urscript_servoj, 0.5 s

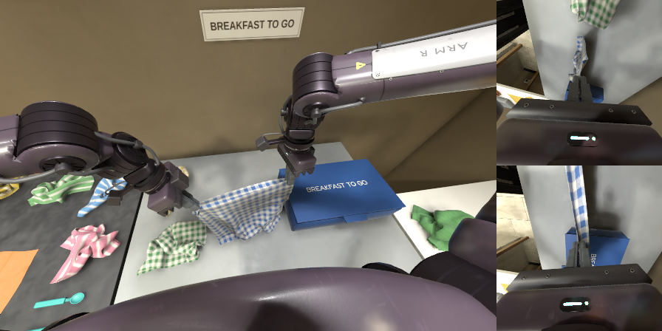R joints 135 38 -127 122 -69 33 69, 376 -167 260, -15 -1 -99, 98 14 -15, 2. L joints 124 59 -115 136 -58 24 -88, 336 105 258, -8 -39 -92, 98 15 -14, 2. Torso joints 765. Base. Head -8 52. Camera 130 -10 669, 61 -9 -79, -14 -99 0
servoj([2.3480, 0.6609, -2.2104, 2.1301, -1.2102, 0.5825, 1.2027]) # right
rq_move(250) # right
servoj([2.1589, 1.0311, -1.9992, 2.3698, -1.0175, 0.4232, -1.5328]) # left
rq_move(250) # left
set_torso([0.765])
set_base([0.000, 0.000, 0.0000])
set_head([-0.1393, 0.9057])

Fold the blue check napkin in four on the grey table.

servoj([2.2347, 0.6155, -2.2446, 2.0481, -1.1339, 0.4160, 1.1867]) # right
rq_move(255) # right
servoj([2.0682, 0.9594, -2.0553, 2.2842, -0.9920, 0.2480, -1.5807]) # left
rq_move(246) # left
set_base([0.000, 0.000, 0.0002])
